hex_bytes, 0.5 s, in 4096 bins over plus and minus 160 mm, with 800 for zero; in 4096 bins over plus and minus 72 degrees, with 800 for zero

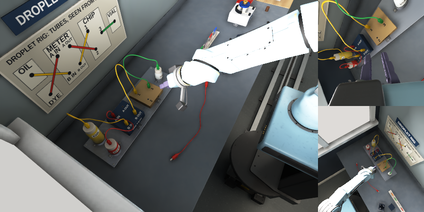R -15 531 405, -62 74 25, 76 49 42, 22. Camera 1545, -5 85 52, 100 6 0

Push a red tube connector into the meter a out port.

4E974859C833615AD2B0C
